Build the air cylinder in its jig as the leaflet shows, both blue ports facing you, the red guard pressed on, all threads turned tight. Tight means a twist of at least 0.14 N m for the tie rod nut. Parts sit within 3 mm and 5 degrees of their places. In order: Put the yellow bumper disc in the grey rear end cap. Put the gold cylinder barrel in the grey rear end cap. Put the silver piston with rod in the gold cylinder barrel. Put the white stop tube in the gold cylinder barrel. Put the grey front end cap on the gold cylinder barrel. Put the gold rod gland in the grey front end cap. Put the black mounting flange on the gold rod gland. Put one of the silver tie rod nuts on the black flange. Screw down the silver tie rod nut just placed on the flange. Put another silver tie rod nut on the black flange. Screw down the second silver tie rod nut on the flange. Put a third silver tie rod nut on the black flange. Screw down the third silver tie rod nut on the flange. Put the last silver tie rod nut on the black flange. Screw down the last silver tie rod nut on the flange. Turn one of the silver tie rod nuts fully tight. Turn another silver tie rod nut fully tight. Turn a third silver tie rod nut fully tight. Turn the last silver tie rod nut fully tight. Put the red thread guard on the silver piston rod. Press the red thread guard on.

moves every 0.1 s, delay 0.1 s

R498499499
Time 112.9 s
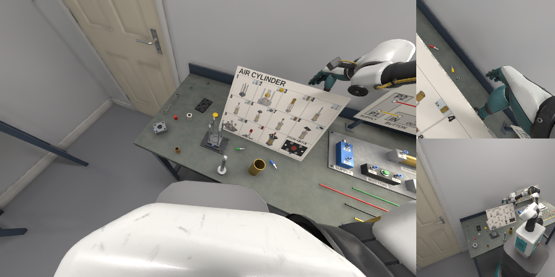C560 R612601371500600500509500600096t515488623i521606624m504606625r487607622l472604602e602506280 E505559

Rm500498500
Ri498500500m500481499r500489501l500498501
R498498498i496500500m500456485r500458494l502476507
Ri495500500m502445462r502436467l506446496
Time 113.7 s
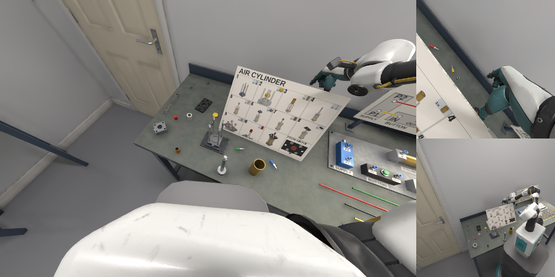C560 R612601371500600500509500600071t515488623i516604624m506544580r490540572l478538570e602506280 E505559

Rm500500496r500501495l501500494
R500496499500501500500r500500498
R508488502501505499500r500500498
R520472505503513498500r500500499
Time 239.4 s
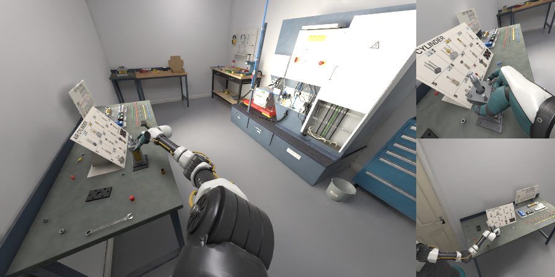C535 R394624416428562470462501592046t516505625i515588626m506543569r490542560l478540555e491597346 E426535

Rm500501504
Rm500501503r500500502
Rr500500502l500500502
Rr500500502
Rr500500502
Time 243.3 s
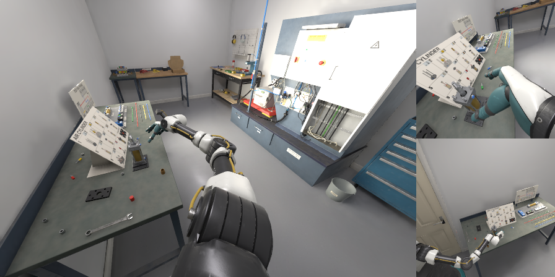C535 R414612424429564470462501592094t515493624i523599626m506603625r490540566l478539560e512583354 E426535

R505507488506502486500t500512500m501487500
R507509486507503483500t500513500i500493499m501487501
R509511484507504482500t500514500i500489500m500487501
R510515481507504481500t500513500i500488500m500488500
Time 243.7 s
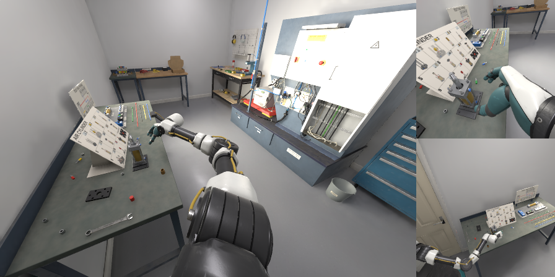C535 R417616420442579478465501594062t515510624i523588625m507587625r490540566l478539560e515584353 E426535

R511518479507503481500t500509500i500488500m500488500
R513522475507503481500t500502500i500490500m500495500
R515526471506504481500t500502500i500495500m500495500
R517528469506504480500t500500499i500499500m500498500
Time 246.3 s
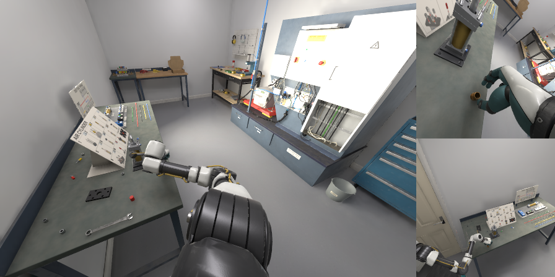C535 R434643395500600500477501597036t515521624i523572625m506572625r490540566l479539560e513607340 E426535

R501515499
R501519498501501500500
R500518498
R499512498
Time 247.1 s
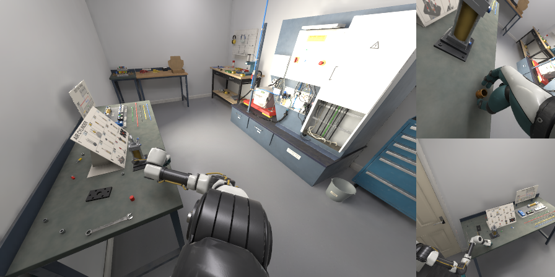C535 R434652395500600500478500597036t515521624i523572625m506572625r490540566l479539560e512613335 E426535

Rt500505500i500496500m500495500
hold
Ri500496500
Rt500504500i500496500m500495500
Ri500496500
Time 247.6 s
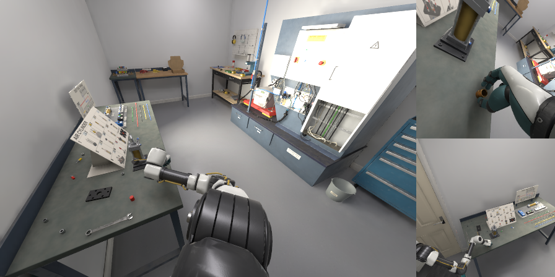C535 R434652395500600500478500597027t515526624i523568625m506568625r490540566l479539560e512613335 E426535

Rt500503500i500496500m500495500
Rt500503500i500496500m500495500
Rt500504500i500496500m500495500
Ri500496500m500495500
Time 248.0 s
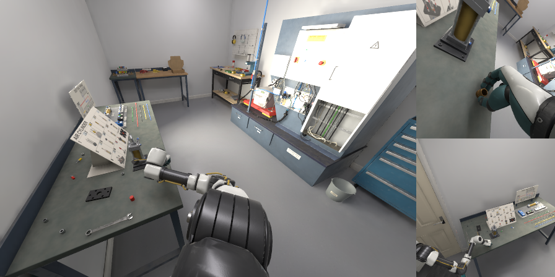C535 R434652395500600500478500597019t515529624i523563625m506562625r490540566l479539560e512613335 E426535

Rt500499500i500496500m500501500
Ri500495500
Rt500505499i500499500m500497499
Rt500511498i500499499m500494498r500500498l500500498
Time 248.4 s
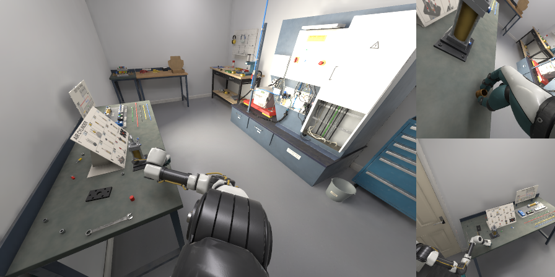C535 R434652395500600500478500597017t515528625i524559626m506562626r490540566l479539560e512613335 E426535

Rt501510498r500500497
Ri499498499l501500497
Ri499497499r500500497
Rt500508498r500500497l501500497
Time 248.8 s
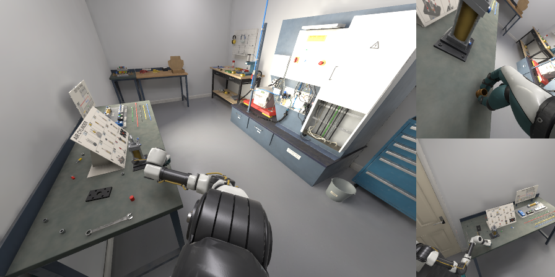C535 R434652395500600500478500597015t516531624i524560625m507560625r490540564l479539557e512613335 E426535

Rr500500497
hold
Rr500500497l500500498
R500496499
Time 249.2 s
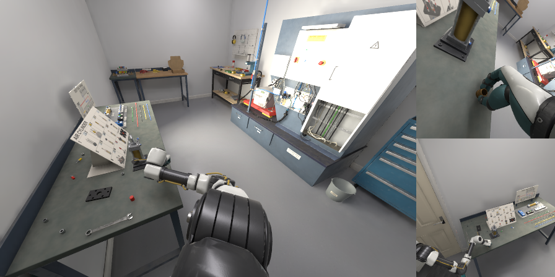C535 R434652395500600500478500597015t516531624i524560625m507560625r490540560l479539555e512613335 E426535

R500490499
R500479500500499500500r500501498l500501498
R499467500
R497456500500498500500
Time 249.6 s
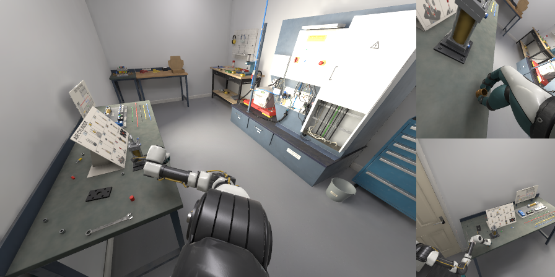C535 R434647395500600500477500597015t516531624i524560625m507560625r491540558l479540552e513611336 E426535

R495448500499496499500r499502499l500501499
R494444501499495498500
R493443502499496498500
R493442503499496499500
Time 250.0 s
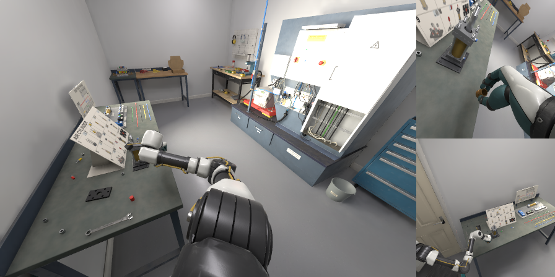C535 R432628396502600499472501596015t516531624i524560625m507560625r490542557l478541551e513601345 E426535

R494443505
R496446507499498500500
R497451508
R499461507498500501500
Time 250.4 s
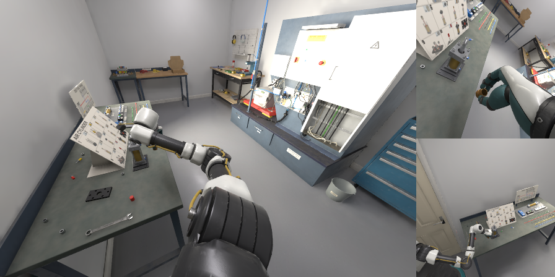C535 R430604399502600498469503595015t516531624i524560625m507560625r490542556l478541551e505591351 E426535

R499473506499501501500
R500485504t500509498m499494498r500501500
R500493501t500508498m499495498
hold
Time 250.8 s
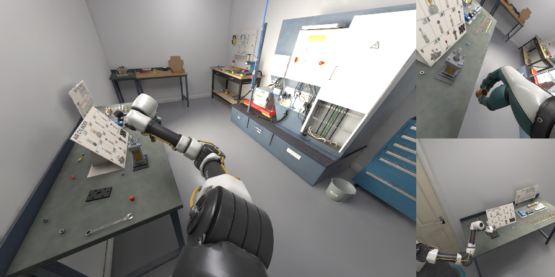C535 R430597401501600497470503595014t516531625i524560625m506560626r490542557l478541551e501589351 E426535

hold
hold
B502497505
B506490519
B511481537
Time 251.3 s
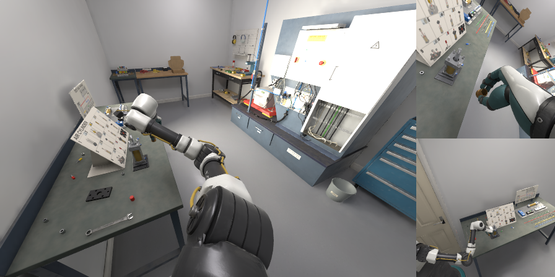C535 R430597401501600497470503595014t516531625i524560625m506560626r490543557l478541551e501589352 E426535

B515475548
B517473550
B514478541
R498496495500500500500 B508487525
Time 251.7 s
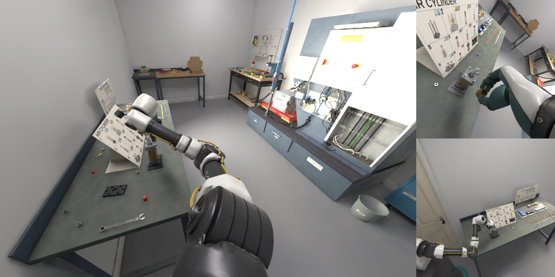C535 R430597402501600497470504595014t516531625i524560625m506560626r490543557l478541551e501589351 E426535

hold
hold
hold
hold
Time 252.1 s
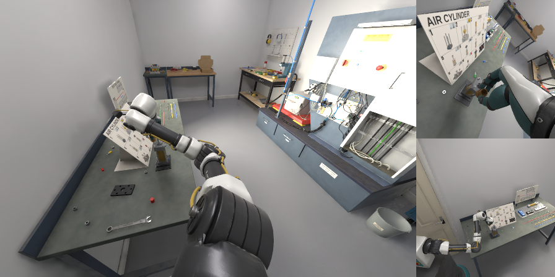C535 R430596400501600497470503595014t516531625i524560625m506560626r490543557l478541551e501589352 E426535

hold
hold
hold
hold
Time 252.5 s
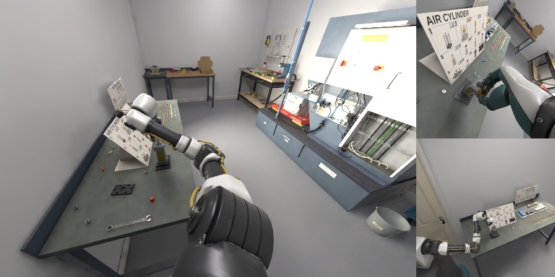C535 R430597401501600496470504595014t516531625i524560625m506560626r490543557l478541551e501589351 E426535

hold
R501497498
hold
R499497502
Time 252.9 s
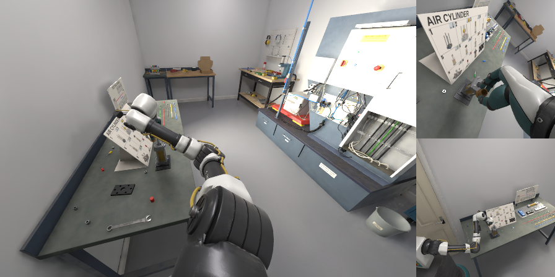C535 R429597401501600497470504595014t516531625i524560625m506560626r490543557l478541551e501589352 E426535

R498494507500501500500
R498491517501502500500t499508498
R500490529503504500500
R501492532503504500500
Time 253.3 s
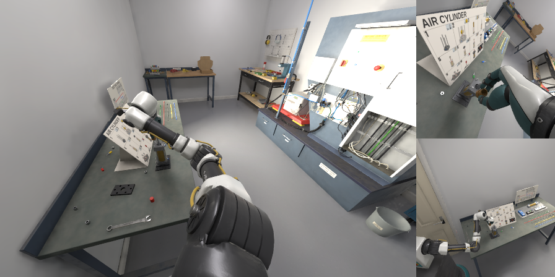C535 R429595404501600497471504596014t516531625i524560625m506560626r490543557l478541551e497590351 E426535

R500497525503503501500
R499500514t500509497i499496499m500494497
R500500505t500510497m500493497r500500499
Rt500508498i500497499m500494498
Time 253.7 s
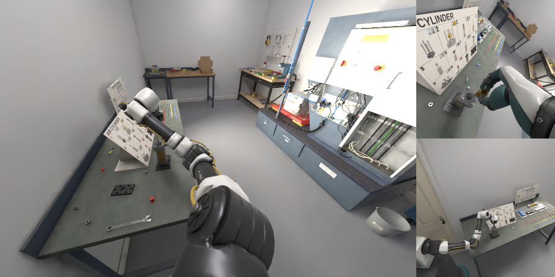C535 R429595415500600500475500597014t515531624i523560625m506560625r490543557l478541551e490589350 E426535

Rm500495498
hold
hold
hold
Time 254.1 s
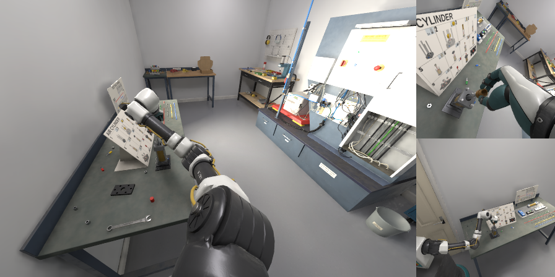C535 R429595415500600500475500597014t515530624i524559625m506560625r490543556l478541551e490589350 E426535

hold
hold
hold
R501497498
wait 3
R500502499500500498500t501512497i499496499m500493497
R499507499501500497500t501514496i499495499m500492497
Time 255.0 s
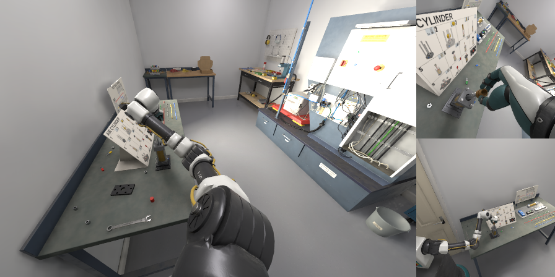C535 R429594415500600500475500597014t515530624i524559625m506560625r490543556l478541551e490589350 E426535

R498512499t501515495i499494498m500491496
R499513499500500498500t501515496
R500513499500500499500t501514496m499491496
R501513499
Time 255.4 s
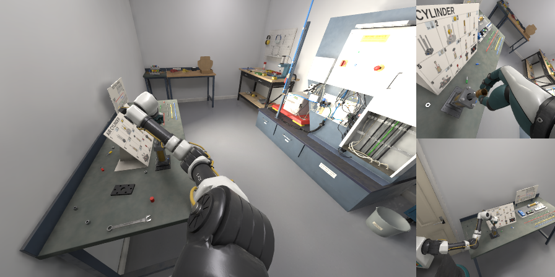C535 R429599416504600501475500597013t515531624i524559625m507560625r490543556l478541551e489591349 E426535

R501515498
R501517498
R501519498
R501520499
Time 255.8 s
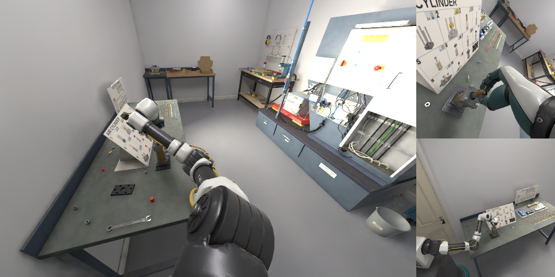C535 R428606416504600501475500597013t515531624i524559625m506560625r490543556l478541551e491594348 E426535

R501518499
R500514498
R500511498
R500510498
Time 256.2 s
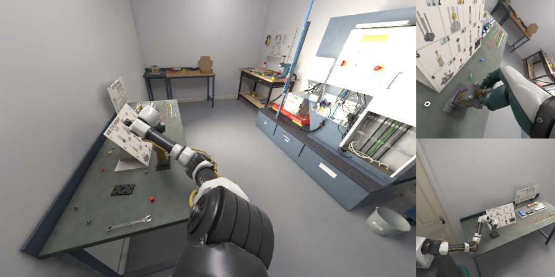C535 R428614416504600501475500597013t515531624i524559625m506560625r490543556l478541551e493597346 E426535

R501509498
R501509498t502516495i498495498
Rt502518494i498494498m500490496
Rt502520494i498493498
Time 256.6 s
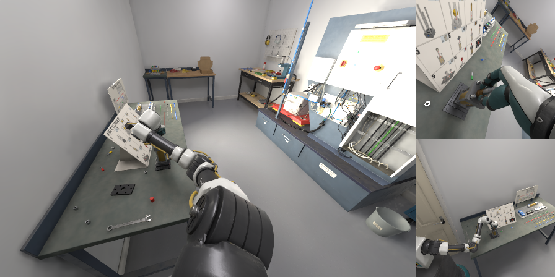C535 R428617416503600502475499597013t515531624i524559625m506559625r490543556l478541551e494598346 E426535

Rt502520493m499489495
Ri499492497
Rm499489496
R500498499500500500500
hold
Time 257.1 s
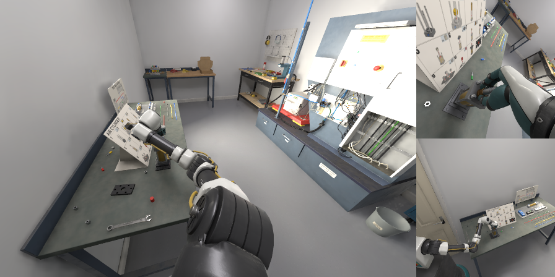C535 R428617416503600502475499597012t516531624i524558624m506559625r490543556l478541551e494598346 E426535

R500499499
hold
hold
R500498499
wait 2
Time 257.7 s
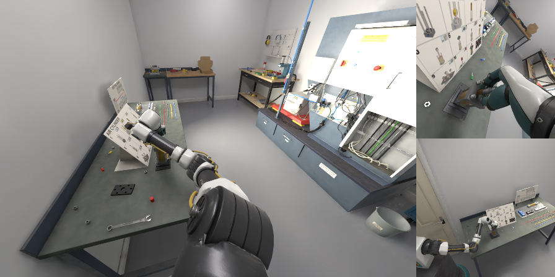C535 R428617416503600501475499597012t516531624i524558624m506559625r490543556l478541551e494597346 E426535

hold
Rt500516495i499494498m500491496
Rt500506499i499498500m500497499
Rt500499500i500501500m500501500
Rt500497500i500503500m500503500
Rt500496500i500505500m500505500
Rt500493499i500509500m500510499r500498503l501498502
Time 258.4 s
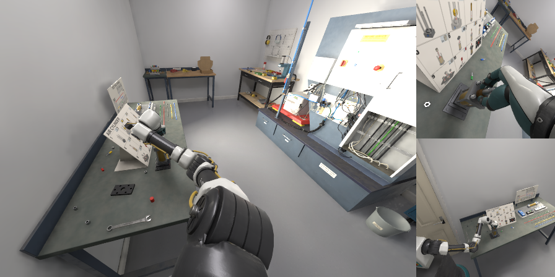C535 R428617416503600501475499597018t516528625i524561625m506561625r490543556l478541551e494597346 E426535

Rt499495500m500508500r500498506l500498505
R501498498t499498500m500505500r500498506l500498505
Rr500500503
Ri500501501r500500502l501500502
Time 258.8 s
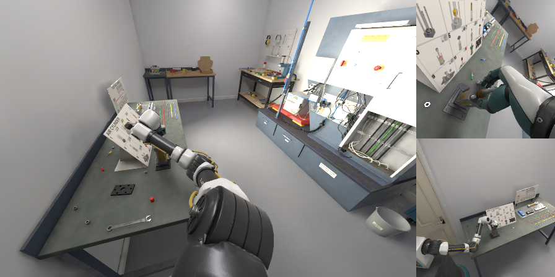C535 R428617416503600501475499597031t515523624i524569625m506570625r490540562l478539556e494597346 E426535

Rr500500502l501500502
Rr500499503
Rr500500502l500500502
Rr500500502
R500497499
R501495499
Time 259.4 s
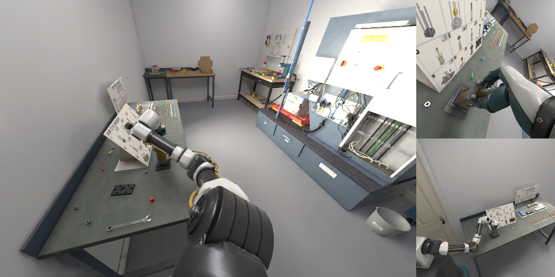C535 R428617416503600501475499597031t515524625i524570626m506570625r490540565l479539559e494597346 E426535

R501492499499500500500
R501488499
R501487499
hold
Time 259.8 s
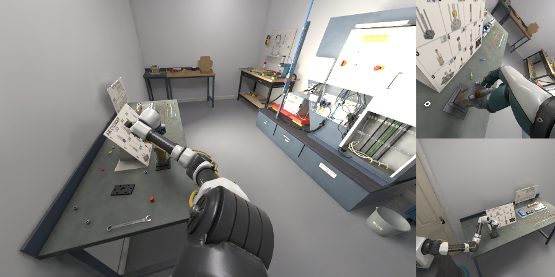C535 R428614416503600501475500597031t515524625i524570626m506570625r490540566l479539559e493596347 E426535

hold
hold
Rt500505500i500494500m500495500
Rt500511500m500489500
Ri500493500
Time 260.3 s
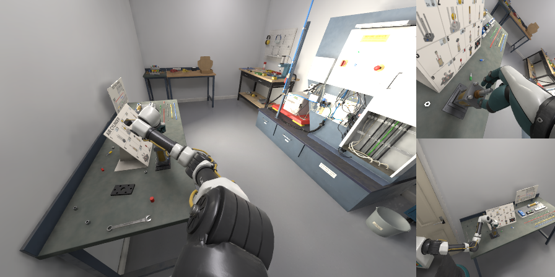C535 R429613416503600500475500597026t515526625i524567626m506567625r490540566l479539559e493596347 E426535

Rt500505500i500493500m500495500
Rt500502499i500497499m500500499
Rt501510496i499495498m500497498r500500499l500500499
Rt502519492i498493496m499493496r500500497l501500497
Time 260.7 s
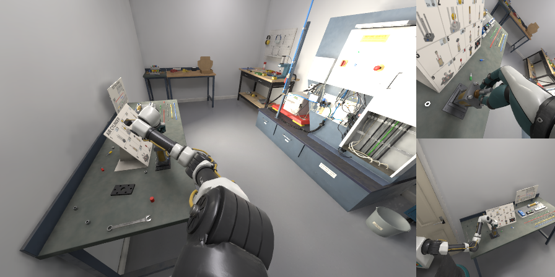C535 R429613416503600500475500597013t515532625i524560625m506560625r490540566l478539559e493596347 E426535

Rt503524490i498490496m499490495
Ri498490496r500500497
Rt503522491i498488496m500491496r500500497l501501498
Rl501501498
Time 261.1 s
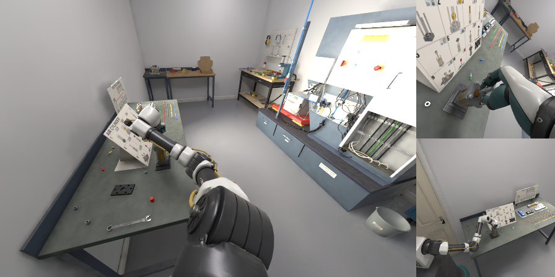C535 R429613416503600500475500597007t515536623i523559624m506557623r490540563l479539556e493596347 E426535

Rt502519492i498489496m500493497r500500497l500501498
Rt502517494i498490497m500494498r500500497l500500498
R500499498t501516494l500500498
R500500498r500501498l500501498
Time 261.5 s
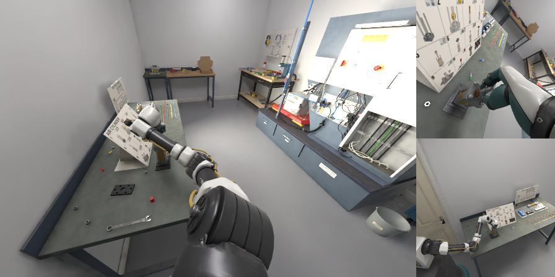C535 R429613416503600501475500597007t515536623i523559625m506557623r490540559l479540554e493596347 E426535

R500503499t501516495i499491497m500495498
R500505499t502517494r499501498l500501499
R500507499t502519493i498491496m500495497r499501499l500501499
R500509499m500494497
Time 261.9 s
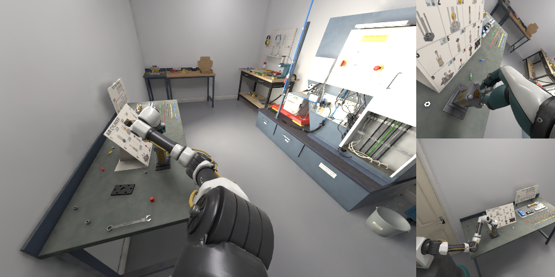C535 R428613416503600501475500597007t515535624i524558625m506557624r490541557l479541552e493596347 E426535

R500511500r500502499
R500513500t502522491i498489496m499493497
R500515499499500499500t503525489i498488496m499492497
R500517499t504527488m499491496
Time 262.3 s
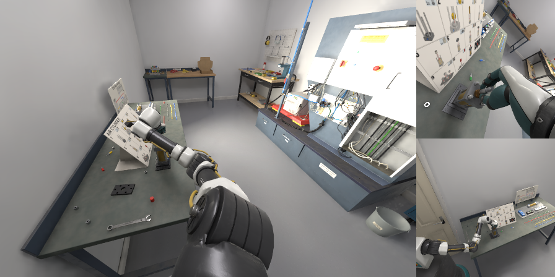C535 R428614417502600502475499597006t514536623i523558624m506556622r490543556l478542551e494596348 E426535

R500519499
R499521500
R499523500
R499525500
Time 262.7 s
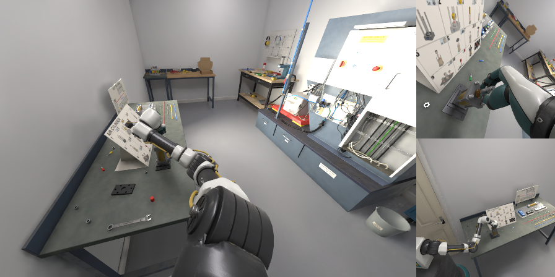C535 R428615418502600503475498597005t514537623i524559625m505554621r490543556l478542551e493597348 E426535

R499526499
R499528499
R499527500t505523490m501496499
R499528500
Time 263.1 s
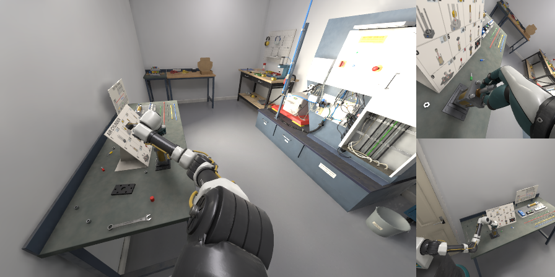C535 R428616418502600503475497597003t513538622i524560625m505551620r490543556l478542551e493598348 E426535

R499529500t505522491i498488496m500498500
R497501502500500500500
Rt505518493i498490496m500500501
R498502503t505516494i497491497m501501501
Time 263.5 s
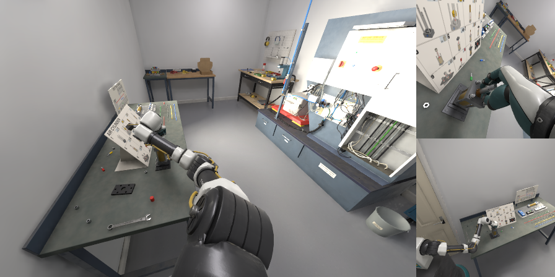C534 R428616418502600504475497597002t512538622i525560625m505550620r490543556l478542551e493598349 E426535

R500503498499500499500
Rt506519493i497486496m500497500
hold
Rt505518494i498487496
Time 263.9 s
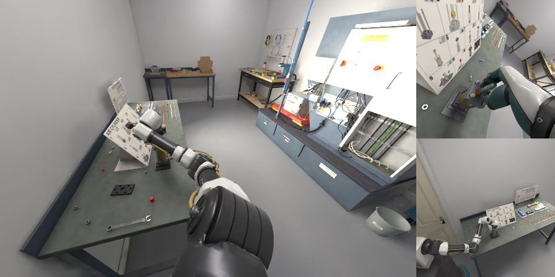C535 R428616417502600504475497597002t512538622i524560625m506550621r490543556l478542551e495597347 E426535

Rt505514495i498490496m500500501
Rt504509497i498493497m500503501
R498503499t504506498i498495498m501504502
R498502499t503504500i498496499m501505503
hold
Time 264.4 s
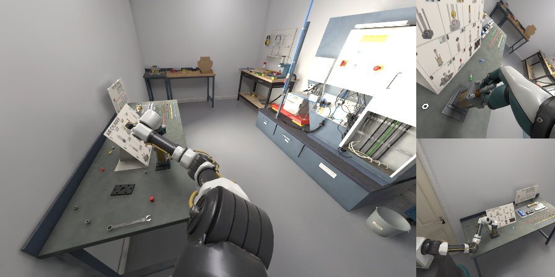C535 R428616417502600503475497597003t512537623i525560625m506551621r490543556l478542551e495597347 E426535

Rt503506499i498495499m500504502
Rt503504499i499495499
Rt503502499i499496499m500505502r500500501l500500501
Rt503501500i499497499r500499502l500499502
Rt503501500r500499503l501499503
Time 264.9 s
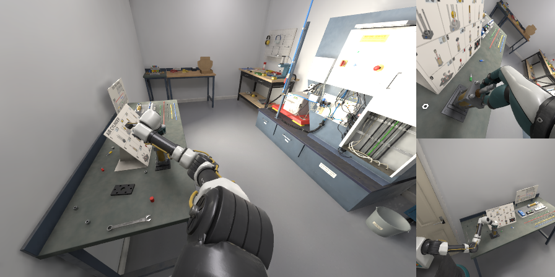C535 R428616417502600503475497597005t512536624i524560626m506552622r490543557l478542552e494597347 E426535

R499502499r500499503l501499503
R499499499t503503499i500499500
Rt503504499m500502501
hold
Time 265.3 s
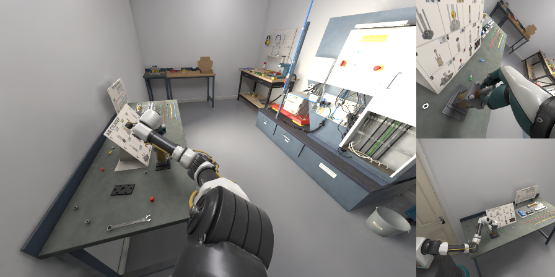C535 R428616417502600503475497597008t512534624i524560626m506554623r490542560l479540555e495597347 E426535

hold
hold
R500498499
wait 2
Rt502504499m501502501
hold
Rt501502500m500501501
Rt500499500i500501500m499500500
